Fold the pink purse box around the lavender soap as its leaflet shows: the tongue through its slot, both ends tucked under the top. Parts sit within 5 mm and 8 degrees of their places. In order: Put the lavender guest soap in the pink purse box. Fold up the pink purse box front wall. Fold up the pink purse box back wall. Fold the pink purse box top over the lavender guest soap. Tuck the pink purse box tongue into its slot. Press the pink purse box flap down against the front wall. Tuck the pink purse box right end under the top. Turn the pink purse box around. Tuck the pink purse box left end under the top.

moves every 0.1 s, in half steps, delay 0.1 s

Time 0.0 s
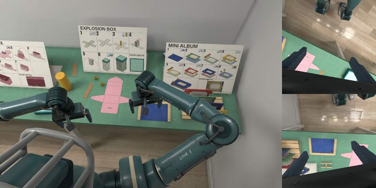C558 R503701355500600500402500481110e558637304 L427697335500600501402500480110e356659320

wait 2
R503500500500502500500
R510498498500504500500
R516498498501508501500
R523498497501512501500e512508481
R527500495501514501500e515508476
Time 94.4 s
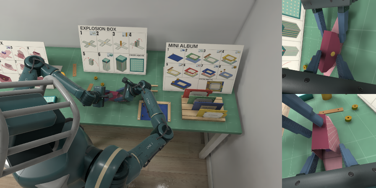C558 R457759406422561511514500599053e520714328 L446747402526579556488560421038e368682404

hold
hold
hold
L500504503
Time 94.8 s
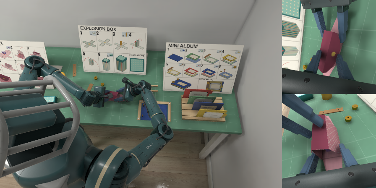C558 R457759406422561511514500599053e520714328 L446748402526579556488560421038e368683404

L500504503501500501500
L500504503506500500500
L501502501508500497500
L501502501510500498500
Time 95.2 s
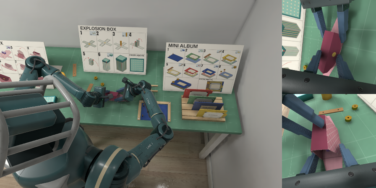C558 R457759406422561511514500599053e520714328 L446749402526577558488562423038e369683404

L500502503510500498500
hold
hold
hold
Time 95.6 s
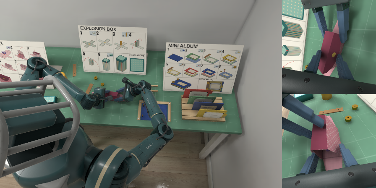C558 R457759406422561511514500599053e520714328 L446749403527574562489566426038e370685404

L501500501504500499500
L501500501507502498500
L501502501510502498500
L500502503510500498500
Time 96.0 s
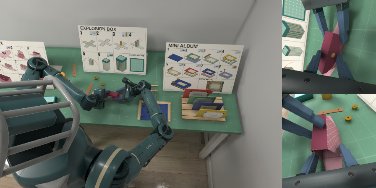C558 R457759406422561511514500599053e520714328 L446749403528571564489569428038e370685404

hold
hold
hold
L500500503
L500500506
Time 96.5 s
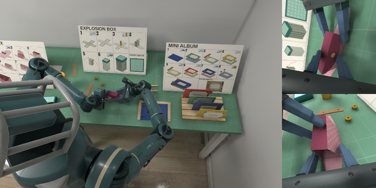C558 R457759406422561511514500599053e520714328 L446749403528569567490571431038e371686404

L502500507
L502500507
R500500500 L502500507
L502500507
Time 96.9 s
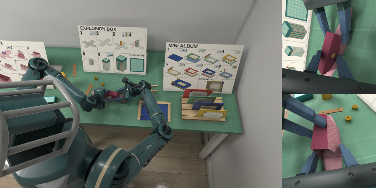C558 R457759406422561511514500599053e520714328 L447749404528569567490571431038e371686404

hold
hold
hold
L500500503493500502505
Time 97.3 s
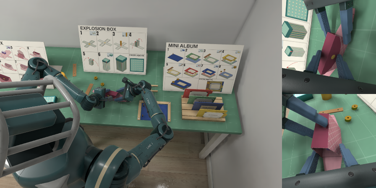C558 R457759406422561511514500599053e520714328 L447749405528569567490571430038e371685404

L500500506486500503500
L501500504484500502500
L500502503487500502500
L500500503
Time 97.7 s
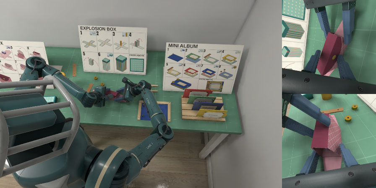C558 R457759406422561511514500599053e520714328 L447749406527575561489565425043e369684404

L501500501
hold
hold
L500502503492502503504e496484501
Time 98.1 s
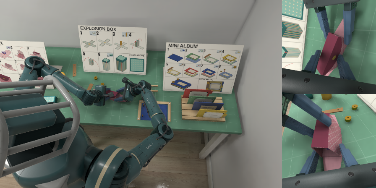C558 R457759406422561511514500599053e520714328 L447749406527576559488563423044e368683404

L500502506482506505500
L502504507475508506500
L501506504470510508500
L503506503469510506500
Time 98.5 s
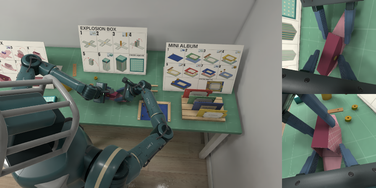C558 R457759406422561511514500599053e520714328 L447750407526585546482551416048e366680404

L501506501469510506500
L501506501470510508500
L501504501475510506500
L503502500484506502500
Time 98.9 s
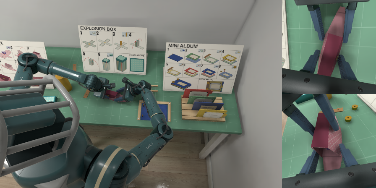C558 R457759406422561511514500599053e520714328 L448751407524594524473530408048e364678404

hold
hold
hold
R500500500500500500510 L499496499492502503500
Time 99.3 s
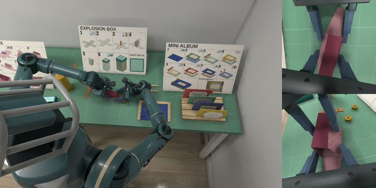C558 R457759406422561511514500599053e520714328 L448751407524595519472526408048e363678404

R503498500 L499492499482504507500
R515494495500506500500 L500490500478502512500
R530490492500514500500 L501492499479502516500
R541488489500518500500 L501492499482502522500
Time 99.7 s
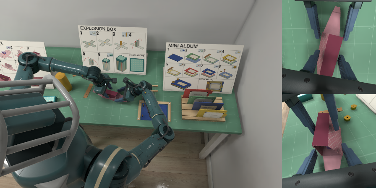C558 R459758405422561513517500599063e521714327 L448749407518598507469512406048e365677404

R544486486500520500500 L501494499484500526500
R542488488500518500500 L501494501485498524500
R534490491500514500500 L501496501489500520500
R518494495500508500500 L500498500495500511500
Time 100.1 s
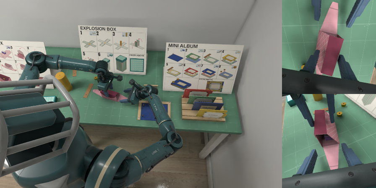C558 R468755403425562524530500595063e529713318 L448748407501600495468496405048e374676404

hold
hold
hold
L499498501508500497497
L499498501513502496500
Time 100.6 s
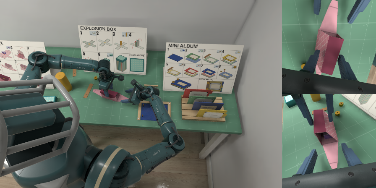C558 R470755402425562526532500595063e531713316 L448748407498600493468493405048e377676404

R500500500 L499498499510502496500
L500500497504500499497
hold
L500502500500500500497
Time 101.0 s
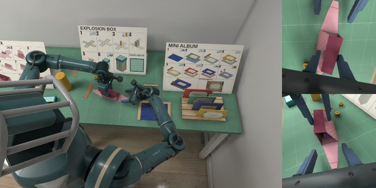C558 R470755402425562526532500595063e531713316 L448747407500600500468500405042e375675404

hold
L500500503500500500497
L501500504
L503502508500500500497
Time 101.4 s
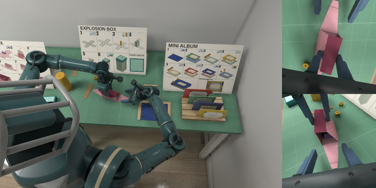C558 R470755402425562526532500595063e531713316 L448748407500600500468500405036e375675404

L504502510
L503502511
L503504511
L503506511
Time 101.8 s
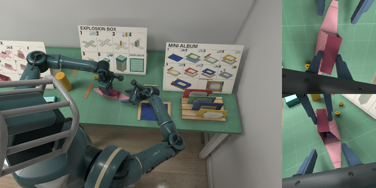C558 R470755402425562526532500595063e531713316 L449748409500600500468500405034e376675404

L503506511
L503508511
L502508510
L502508507
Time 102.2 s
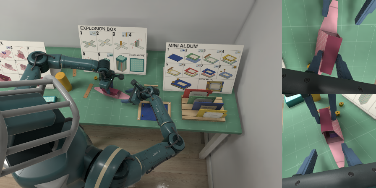C558 R470755402425562526532500595063e531713316 L449748411500600500468500405035e377676404

L500508506
hold
L500508503
hold
L500508503
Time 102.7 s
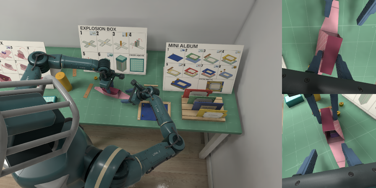C558 R470755402425562526532500595063e531713316 L450748412500600500468500405035e377676404

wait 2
L501504504504500499500
L503502508508500497500e499486501
L503500511513500496500e499486501
L503498511515500495500
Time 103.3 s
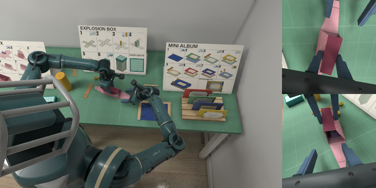C558 R470755402425562526532500595063e531713316 L450748413501600503468503405035e377675404

L503500511515500495500
L504500513514500494500
L504500513513500496500
L503502511511500497497
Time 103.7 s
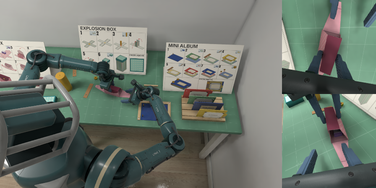C558 R470755402425562526532500595063e531713316 L451748415505599513468514406034e376673404

L504502510511500497500
L503504508508500497500
L502504507506500497500
L500504506504500499500
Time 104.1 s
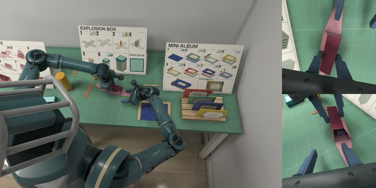C558 R470755402425562526532500595063e531713316 L452748417507598521469522408033e376673404

hold
hold
L499500496
L496498487
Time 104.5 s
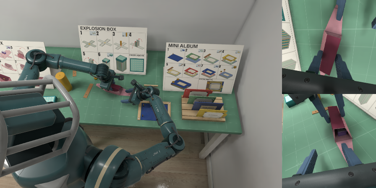C558 R470755402425562526532500595063e531713316 L452748418508597522469524408033e376673404

L490496473
L488496461
L486498456
L486502459
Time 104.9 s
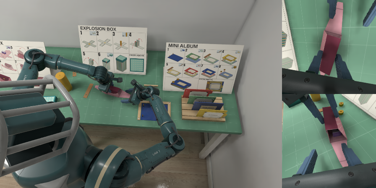C558 R470755402425562525532500595063e531713316 L450747412508597523469524408033e374672404

L491502475
L497502486500500500500
hold
L500502497
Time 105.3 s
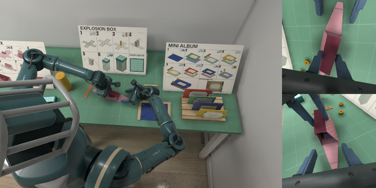C558 R470755402425562525532500595063e531713316 L448748406508597523469524408033e373672404

hold
hold
L500500500500500500540
L500500500496500501540
L500504503483500506540
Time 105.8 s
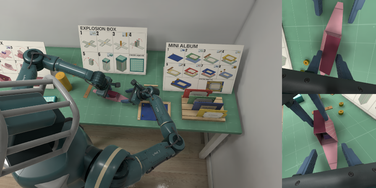C558 R470755402425562526532500595063e531713316 L448748406508597523469524408040e373672404

L503508506468500511540
L502512507459500514532
L502512507456500516500
L501512504455500515500
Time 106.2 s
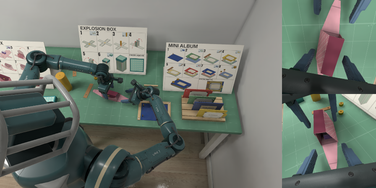C558 R470755402425562526532500595063e531713316 L448750407499600499468499405076e376675404

L500514500455500515500
L497516497455500515500
L500514497458500515500
L500512500462500513500
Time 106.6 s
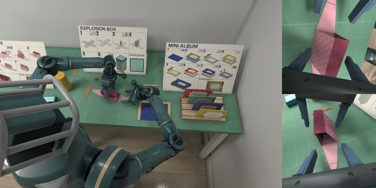C558 R470755402425562526532500595063e531713316 L448752408488593465470464412086e385682403

L500508500469500509500
L499504499483498506500
hold
L500502500500500500500
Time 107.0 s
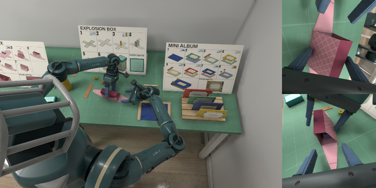C558 R470755403425562526532500595063e531713316 L448754407483584449473446420086e395688399

hold
hold
L500500500501500501492
hold
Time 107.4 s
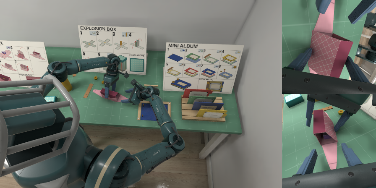C558 R470755402425562526532500595063e531713316 L448754407483584449473446420085e395689399

L500500500500500500492
hold
L500502500500500500493
hold
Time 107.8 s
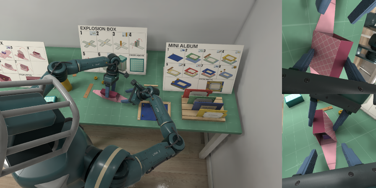C558 R470755402425562526532500595063e531713316 L449753408483584449473447420071e395688399

L499506499
hold
L499506499497500500500
L499506501496500501500
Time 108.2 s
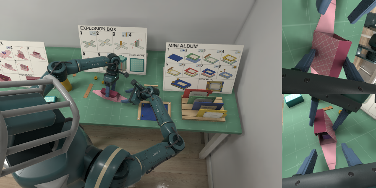C558 R470755402425562526532500595063e531713316 L449753408483585450472447420069e395688399

L500506503494500503500
L500506503493500504500
L499506501493500502500
L500506500496500501500
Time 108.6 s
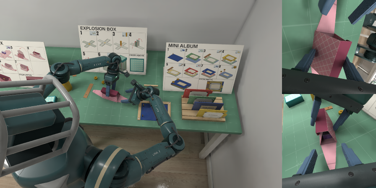C558 R470755402425562526532500595063e531713316 L449753408482582446473443422068e398689398

hold
hold
L500502497500500500520
L500500494503502500500
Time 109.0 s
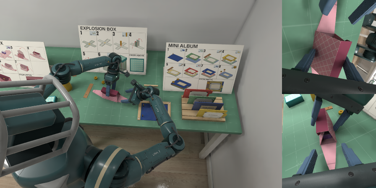C558 R470755402425562526532500595063e531713316 L449754408481582445473442423068e400690397

L498498493504502499500
L497496494506502497500
hold
hold
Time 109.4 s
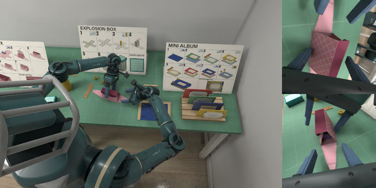C558 R470755402425562526532500595063e531713316 L448753407482584448472445421088e396689399

hold
R494494494493502516492 L501502501500498500492
R486486489489504531500 L500504503503498500500
R480482486488504541500 L501506504503498500492
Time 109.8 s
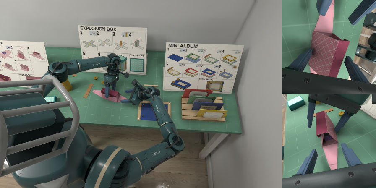C558 R469754402421556525533505594058e531714316 L449753407482584448472446421080e396688399

R477478486487504543492 L501504504503500500492
R480488492491504530500 L501504501500500500493
R483498498496502513492 L500502500500500500500
R489502500 L500502500500500500497
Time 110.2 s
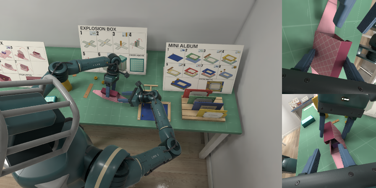C558 R464751399410537524533520592043e528720313 L449754408482584449473447420070e396689399

R496502501499500501492
hold
R500500500500500500495
R500500500
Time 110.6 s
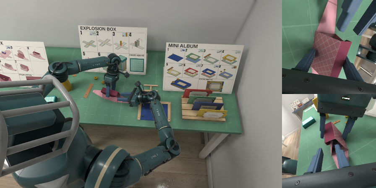C558 R463751400410536523533521592027e527720314 L449754408483585450472447420068e396688399

hold
R494504503
R485508505
R480510506
R477510506
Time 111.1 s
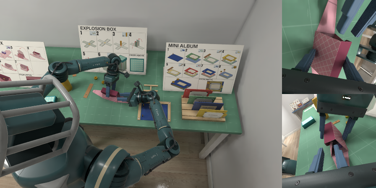C558 R462752400410537523533521592026e526721314 L449754408483585450472447420068e396688399

R477510506
R480510506
R483508506
R486506503
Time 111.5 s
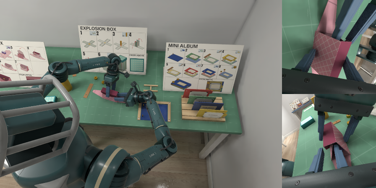C558 R457754401410537523532521592026e524722316 L449754408483585450472447420068e396688399

R493504502
hold
hold
hold
